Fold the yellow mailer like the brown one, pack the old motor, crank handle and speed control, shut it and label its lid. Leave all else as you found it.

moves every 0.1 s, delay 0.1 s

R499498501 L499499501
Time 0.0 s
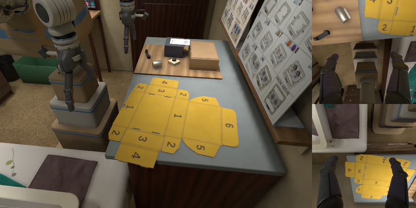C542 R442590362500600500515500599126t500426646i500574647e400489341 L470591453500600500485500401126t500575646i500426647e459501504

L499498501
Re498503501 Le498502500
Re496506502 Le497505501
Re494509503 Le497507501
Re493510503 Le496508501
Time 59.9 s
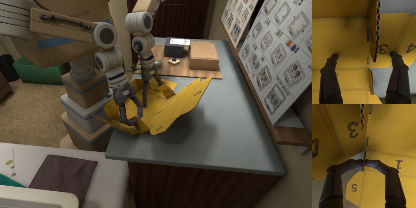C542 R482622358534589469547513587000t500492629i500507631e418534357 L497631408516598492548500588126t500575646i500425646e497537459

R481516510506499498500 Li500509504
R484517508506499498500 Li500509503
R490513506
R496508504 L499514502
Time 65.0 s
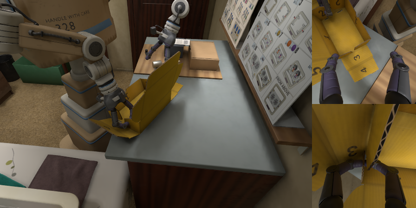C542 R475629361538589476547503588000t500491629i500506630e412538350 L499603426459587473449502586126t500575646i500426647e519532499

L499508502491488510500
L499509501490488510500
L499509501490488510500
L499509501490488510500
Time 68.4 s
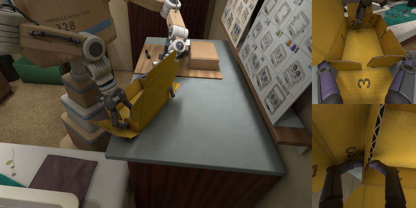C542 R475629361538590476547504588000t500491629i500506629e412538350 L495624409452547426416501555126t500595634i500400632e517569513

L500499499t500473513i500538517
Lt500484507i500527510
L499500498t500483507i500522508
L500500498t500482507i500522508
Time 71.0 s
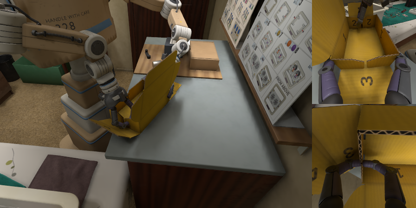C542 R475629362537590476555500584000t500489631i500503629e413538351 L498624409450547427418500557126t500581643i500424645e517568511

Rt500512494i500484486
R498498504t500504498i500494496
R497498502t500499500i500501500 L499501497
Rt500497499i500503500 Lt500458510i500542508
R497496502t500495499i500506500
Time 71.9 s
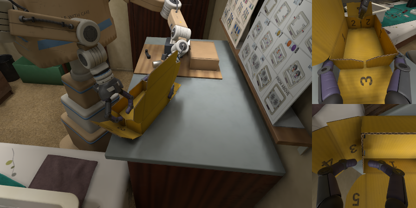C542 R472618362537590478554498584027t500474631i500518630e410532349 L498624408451547426417500556126t500580644i500423644e517568511

R476481471517498505500
R476485467518498505500
R476487467518498505500t500501500
R477490469518498504500 Lt500459509i500543509
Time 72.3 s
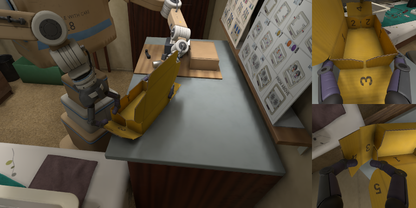C542 R462611350530595502553481583027t500478630i500521630e392528338 L498624408451547426417500555126t500579644i500422644e517567511

R482496477517499499500
R487501483516499493500
R490504487515500490500
R490506488515500490500
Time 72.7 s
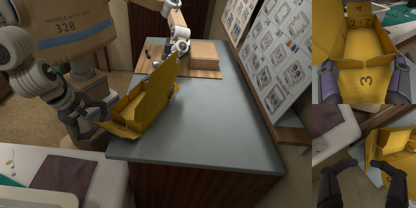C542 R455610341534590527550459576026t500478630i500521630e379532333 L498624408451547426417500555126t500579644i500422643e517567511

R491508490515500490500
R493511491516500490500
R496515494516500490500
R497519497516500489500
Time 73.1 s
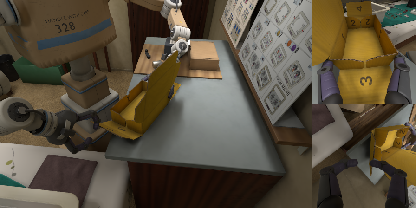C542 R452614337546576546542435564026t500478630i500521630e371541330 L498624408451547426417500555126t500579644i500422643e517567511

R498522500516501489500
R500522502514501490500
R500513502508500494500
R500504502503500498500
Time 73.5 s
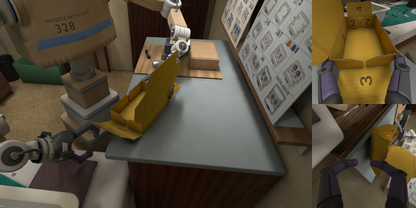C542 R452623337556556561531418548026t500478630i500521630e371554331 L498624408451547426417500555126t500579644i500422643e517567511

R500499502
L500502501
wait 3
Li500542509
R501498502
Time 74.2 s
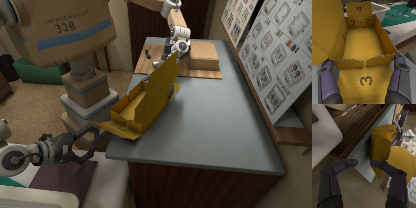C542 R452623337556555561530417547026t500478630i500521630e372556331 L498624408451547426417500555126t500579644i500422643e517567511

hold
hold
hold
R510497511501499499500
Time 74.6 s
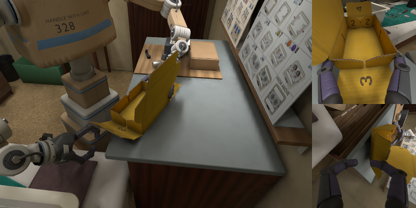C542 R453623337556555561530417547026t500478630i500521630e372556331 L498624408451547426417500555126t500579644i500422643e517567511

R520495521503497498500
R525494526503496498500
R524493526503497498500
R522492527503498498500
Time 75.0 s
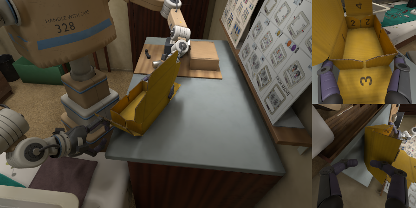C542 R461622346555552566527415545026t500478630i500521630e377557332 L498624408451547426417500555126t500579644i500422643e517567511

R520492527502498498500
R517491527501499499500
R514490525
R510494520498500501500
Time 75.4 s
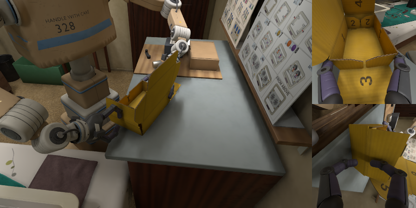C542 R470618357554549568524413543026t500478630i500521630e381559334 L498624408451547426417500555126t500579644i500422643e517567511

R507499514496500502500e507493500
R506500512495500503500i500501501e507492501
R505500512493500504500
R503502510491500505500
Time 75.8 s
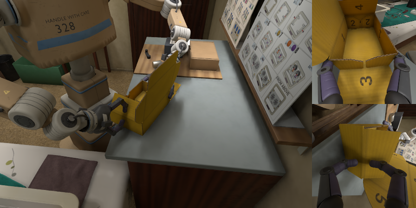C542 R473618363553555565527417548024t500478630i500519628e383557334 L498624408451547426417500555126t500579644i500422643e517568511

R502503507489500506500i500505504
R501504506487500507500i500506505
R501505506487500508500i500506505
R501505506487500508500i500507506
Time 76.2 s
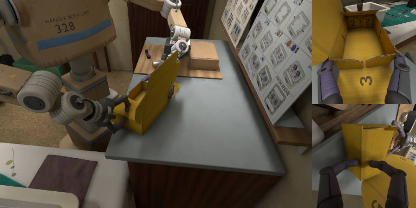C542 R474619364547569555534428561024t500478629i500519628e386552334 L498624408451547426417500555126t500579644i500421643e517568511

R501505506488499507500t500500501
R500506505492499505500i500507506
R500505504
R500505504499500501500i500508507
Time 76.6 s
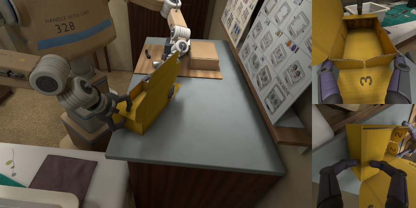C542 R474620364542579545539440570026t500478630i500520628e391547336 L498624408451547426417500555126t500579644i500421643e517568511

hold
hold
Ri500507507
hold
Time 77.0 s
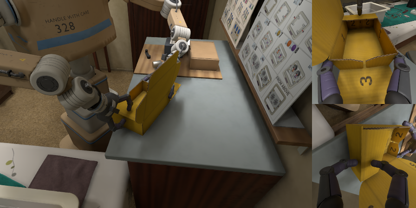C542 R474620364542579545539440570030t500478630i500524631e391547336 L498624408451547426417500555126t500579644i500421643e517568511

Ri500503504
Rt500501500i500497499
Rt500503499i500491495
Ri500490495 Lt500481506i500519507
Lt500515491i500484491
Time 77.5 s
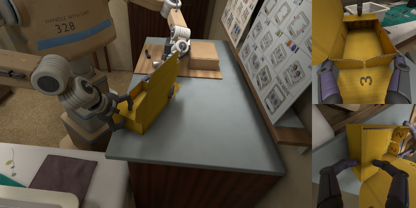C542 R474621364541579545539440570033t500477629i500527632e391547336 L498624408451547426417500555126t500579644i500421643e517568511

R499502503t500504500i500492497 Lt500518488i500476485
Ri500493498 Lt500519486i500477485
L499498501t500506496i500488492
Lt500497503i500505504
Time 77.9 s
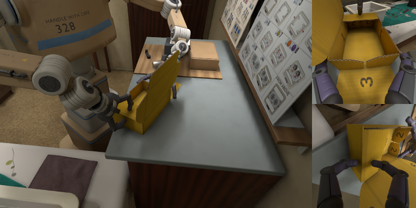C542 R474621365541579545539440570029t500479629i500524630e391547336 L498625408451547426416500555126t500596633i500400631e517568511

Lt500494506i500511509
Lt500495504i500511508
Ri500494499
hold
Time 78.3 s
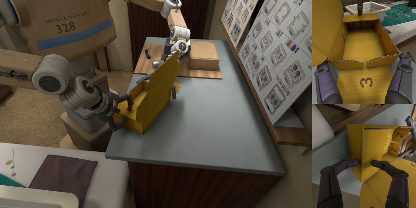C542 R474621365541579544539440570028t500479629i500524630e391547336 L498625408452547426416500555126t500592636i500406636e517568511

hold
hold
Rt500502499
L500499502
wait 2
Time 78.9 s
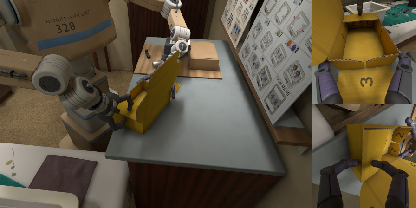C542 R474621365541579544539440570028t500479629i500524630e391547336 L498625408452547426416500555126t500591637i500409638e517568511

Rt500503499i500495499
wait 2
R498500500501500500500
R498499499502500499500
R498499499502500499500
hold
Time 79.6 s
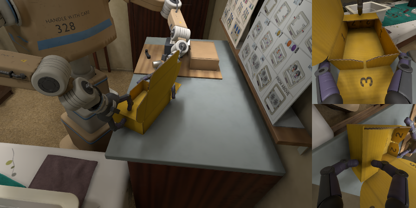C542 R474621365542579546539439569027t500480629i500523630e391548336 L498625408452547426416500555126t500591637i500409638e517568511

R498500500 Lt500499500i500501501
hold
Lt500482510i500519510
R499504503494499503500 Lt500478511i500526512
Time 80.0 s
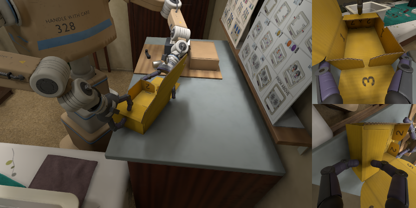C542 R474620364542578546538438569025t500481629i500523630e390548335 L498625408452547426416500555126t500591637i500408637e517568511

R501509506488498507500i500496500 Lt500477511i500530512
R501513507485498509500 Lt500479509i500526509
R501516507485499509500 Li500522507
R501516506485500508500 Lt500480508i500520507
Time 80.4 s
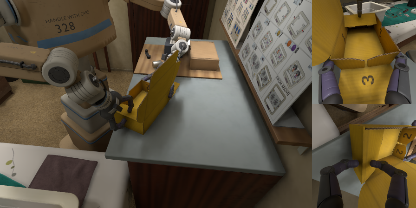C542 R474623365535587535542452577024t500480627i500521629e397545338 L498624409451547426417500555126t500583642i500422644e517568512

R501516506486500508500 Lt500479508
R500511504491500505500i500498500
R500505503496500502500
R499502503
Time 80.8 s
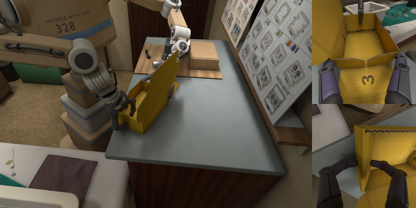C542 R474628365526595518546472584027t500478628i500521630e406542344 L498624409451547426417500555126t500583642i500423644e517568511

hold
R499502503t500505499
R499505503495500503500t500507498i500493498
R500508504488500507500t500508498
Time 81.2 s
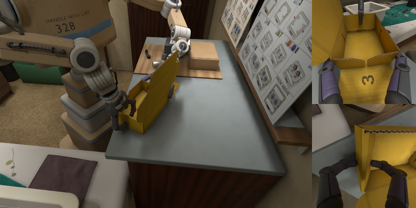C542 R475628365525595517546473585027t500478628i500521630e406542345 L498624409451547426417500555126t500583642i500423644e517568511

R500508504485499508500i500492498
R500507504486499508500t500508498 Lt500479508i500518506
R499505502490500506500t500508497
R498504500495500503500i500495499
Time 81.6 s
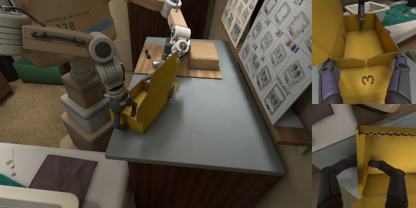C542 R474631365515599498547495588021t500480628i500517629e416540354 L499624409451547426417500555126t500583642i500423644e517567511

R497504499t500509496i500494498
R496504498t500509496i500492498
R496504497t500509496i500491498e501500501
R496503497
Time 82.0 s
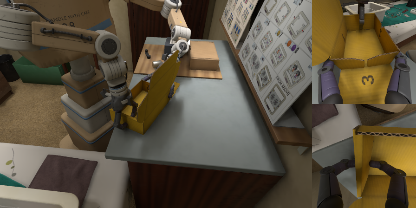C542 R474631364513599494547499588022t500481628i500519628e418540356 L498624409451547426417500556126t500582642i500422644e517568511

R496503497t500509495i500488497
hold
hold
Rt500510495i500486496
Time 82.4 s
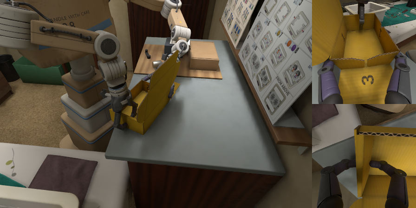C542 R474631364513599494547499588021t500481628i500520628e417539356 L498624409451547426417500556126t500582642i500422644e517568511

hold
Rt500511494i500484495
Lt500478508i500517507
R496503498500500500500t500512493i500483494
R496502498501500500500
R496501498501500500500t500513492i500481493
R497501499501500500500
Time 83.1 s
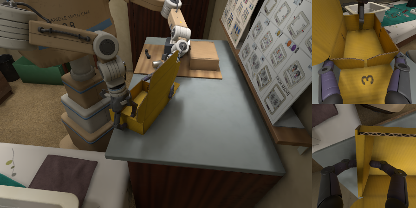C542 R474631364514599495547498588021t500482628i500520629e417539355 L498624409451547427417500556126t500582643i500420644e517568511

R497500499501500500500
hold
hold
R497500500
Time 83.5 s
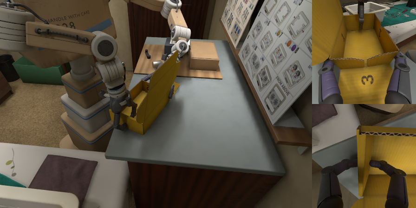C542 R474631364514599497547496588021t500482628i500520630e416539354 L498624408451547427417500556126t500582643i500420644e517568511

hold
R497501499498500501500t500516490i500478490
R497505499495500503500
R497511500492500504500
R497515500492500505500
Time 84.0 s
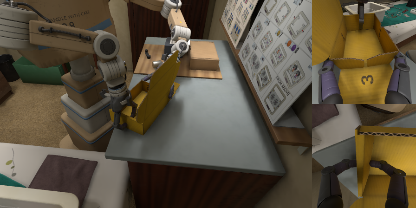C542 R474631364512599492548501588021t500482628i500520629e417539356 L498624409451547427417500556126t500581643i500420644e517567511

R497518499493499505500t500515493i500476488
R496518499
R496518499i500478493
hold
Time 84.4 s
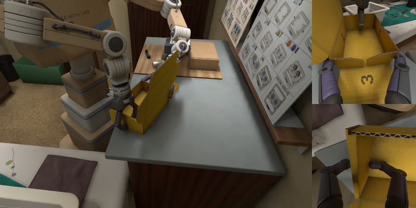C542 R474633364509598485547509588020t500481628i500517622e422540362 L498624409451547426417500556126t500581643i500420644e517568510

R495513499i500481498
R495508499503500499500
R495502499507500497500
R495502499506499497500
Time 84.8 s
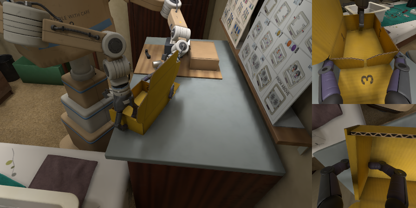C542 R474633364510599488548506587019t500481629i500516623e421540361 L498624409451547426417500556126t500581643i500420644e517568511

R496503499503499499500
Ri500480493
hold
Lt500497501i500496498
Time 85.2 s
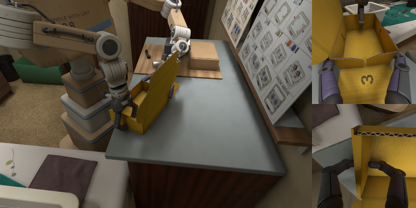C542 R474632364512599492548501588018t500482630i500517625e418540357 L498624409451547427417500556126t500581643i500420644e517568511

Lt500509494i500486491
Lt500509494i500486491
Lt500508494i500486490
Lt500503498i500495497
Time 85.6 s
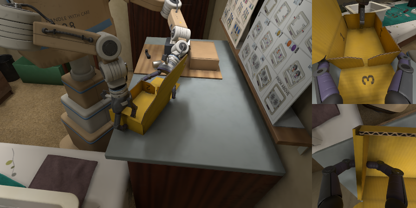C542 R474632363512599492548501588011t500484629i500511624e418540357 L499625408451547426416500555126t500589638i500407636e517568511

R497503502t500515492i500485494 Lt500501500i500502502
Lt500499501i500505504
Rt500513494i500485494 Li500505504
hold
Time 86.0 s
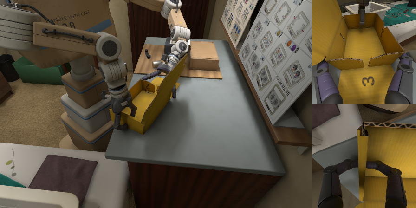C542 R474632363512599492548502588005t500487628i500509624e418540357 L498625408452547426416500555126t500591637i500407636e517568511

Lt500499501
Lt500497502i500502501
Ri500485492 Lt500496503i500503502
Lt500496503i500504503
Lt500496503i500504503
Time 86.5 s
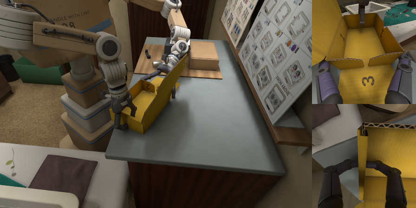C542 R474632363512599492548502588005t500487628i500509625e418540357 L498625408452547426416500555126t500589638i500409638e517568511

Lt500498501
Lt500501500i500504503
Lt500503498
R498503501i500484491
R499501501502500499500 Lt500500499i500499499
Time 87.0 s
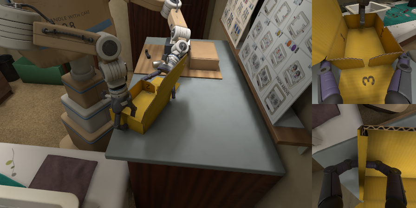C542 R474632363512599492548502588005t500487628i500509625e418540357 L499625408452547426416500555126t500591638i500409639e517568511

R499498501503500498500 Lt500499500i500495496
R499496500504499498500 Li500495496
R499495499504500498500t500512493i500485490 Li500496496
R498496499503500499500t500508496i500489493 Li500501500
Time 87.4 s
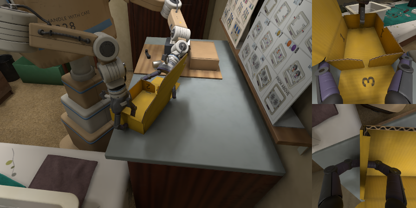C542 R474632363514599496547497588005t500487629i500509626e416540355 L499625408452547426416500555126t500591637i500406636e517568511

R497497499t500504498i500494496 Li500503502
R498498499500500500500 Li500504503
R498499499499500500500
Rt500507498i500491495 Li500502502
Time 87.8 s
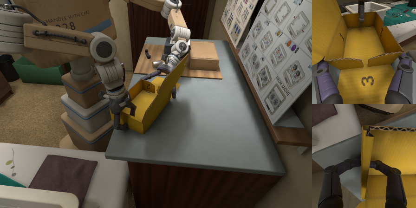C542 R474631363515599498547495588005t500487629i500509627e415540353 L498625408452547426416500555126t500590637i500407636e517568511

R498499501499500500500
hold
Li500502501
Rt500506497i500490493 Li500503502
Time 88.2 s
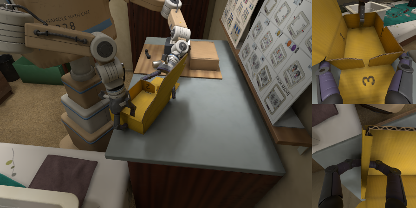C542 R474631363514599496547496588005t500488630i500509627e415540354 L499625408452547426416500555126t500590637i500408638e517568511

Li500504502
R498499499
Li500502501
Li500499500
Li500497498
Li500496498
Li500498499
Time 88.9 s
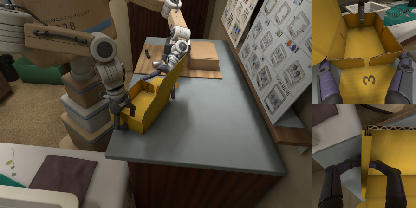C542 R473631363514599496547496588005t500488630i500509627e415540353 L498625408452547426416500555126t500590637i500410638e517568511

Rt500504498i500491494 Lt500479509i500522509
R499499501499499501500i500492495
R499499502498499501500i500493496 Lt500485508i500517508
R499499503498499501500i500493495 Lt500484508i500517507
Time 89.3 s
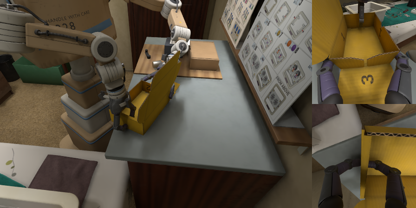C542 R473631362513599495546498589005t500487631i500508627e416540354 L498625408451547426417500555126t500581641i500421643e517568511

R499500502t500507497i500492494 Lt500478509i500524509
Rt500508496i500491493 Lt500475509i500528509
R499500502499500500500i500490493 Lt500476508
R499500502498500501500t500509495i500489492
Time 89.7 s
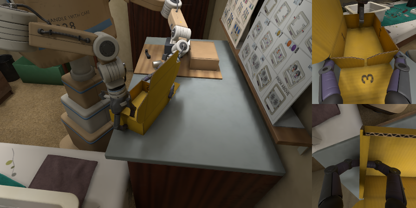C542 R473632363513599494546500589005t500487631i500508627e417540355 L499624409451547427417500556126t500581643i500423645e517567511

hold
Rt500509496
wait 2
R499501502t500511494i500487490
R499502502t500515491i500482486
R499504502498500501500t500516491i500481485
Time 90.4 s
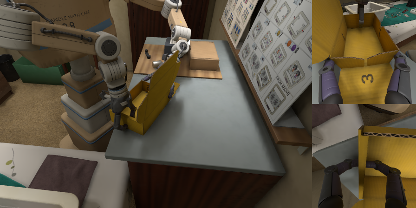C542 R474632363512599492546502589005t500487631i500508626e418540356 L499624409451547427417500556126t500581643i500423645e517567511

R499507502496500502500
R499510502495499503500t500515492i500481486 Lt500476508i500525507
R498513501495499503500t500517489i500483492
R498514501
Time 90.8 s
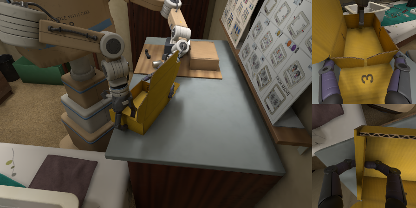C542 R474633362509599486546508588005t500486629i500508624e420540359 L499624409451547427417500556126t500581643i500423645e517567511

R498514501
Rt500517491i500484495
hold
R498505501505499498500
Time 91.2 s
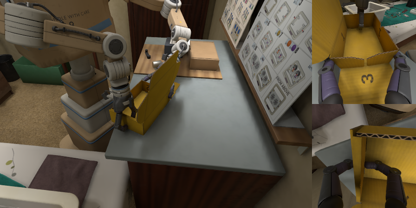C542 R474634362508598484546511588005t500486628i500508623e422541361 L499624409451547427417500556126t500581643i500423644e517567511

R498500501508499496500
R498499501506499497500
R498501502i500483492
Ri500482490
